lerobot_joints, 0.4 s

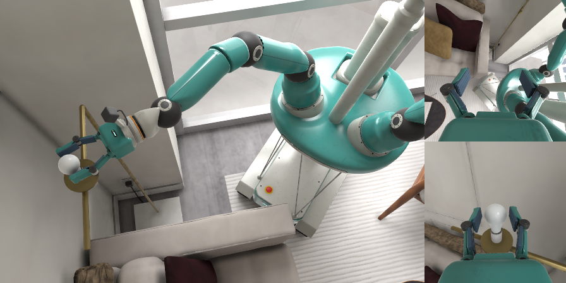R joints 5 34 53 67 -17 92, 770 -429 1395, 93 -38 4, -38 -93 0, 56. L joints 28 -9 87 36 95 118, 366 289 1335, 36 -72 -59, -67 -64 38, 96. Torso joints 580. Camera 800 -40 2063, -33 -23 -91, -56 83 -1
{"right_j1.pos": 4.6, "right_j2.pos": 33.7, "right_j3.pos": 53.1, "right_j4.pos": 67.1, "right_j5.pos": -16.7, "right_j6.pos": 92.2, "right_grip.pos": 59, "left_j1.pos": 27.9, "left_j2.pos": -8.9, "left_j3.pos": 86.6, "left_j4.pos": 35.9, "left_j5.pos": 94.5, "left_j6.pos": 117.7, "left_grip.pos": 100, "t1.pos": 580.3}

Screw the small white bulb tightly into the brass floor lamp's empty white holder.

{"right_j1.pos": 12.9, "right_j2.pos": 34.0, "right_j3.pos": 47.3, "right_j4.pos": 62.9, "right_j5.pos": 11.6, "right_j6.pos": 98.1, "right_grip.pos": 59, "left_j1.pos": 27.8, "left_j2.pos": -8.9, "left_j3.pos": 86.6, "left_j4.pos": 35.9, "left_j5.pos": 94.5, "left_j6.pos": 117.7, "left_grip.pos": 100, "t1.pos": 580.3}
